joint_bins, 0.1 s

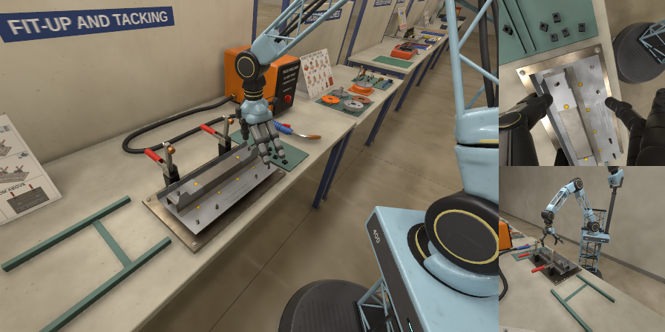R joints 63 29 27 109 -21 50 -150, 498 -407 964, -8 -1 -100, -59 81 4, 95, tips 0 -65 176, 30 125 157, 0 53 178, -30 124 157. Torso joints 477. Base. Camera 472 284 1433, 4 -77 -64, -99 -10 5

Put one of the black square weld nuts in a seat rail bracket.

136 133 126 122 131 131 121 127 128 130 128 128 128 128 128 125 124 128 128 128 128 128 128 128
